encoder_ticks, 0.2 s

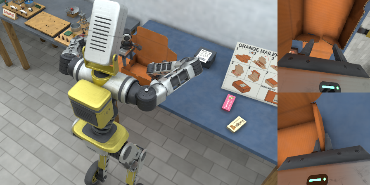R joints 92 22 -125 106 44 -62 109, 477 -86 31, 54 -3 -84, -6 -100 0, 9. L joints 65 34 -69 92 70 -96 -40, 473 155 83, 0 -1 -100, -100 4 -1, 63. Torso joints 414. Base. Camera -628 -593 1285, 56 34 -75, 51 -86 -1
3096,2297,627,3257,2551,1343,3289,9,2785,2435,1264,3095,2839,953,1597,63,414,0,0,2048

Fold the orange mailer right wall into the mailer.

3076,2302,616,3239,2534,1355,3292,7,2778,2432,1257,3085,2832,960,1591,64,413,0,0,2048
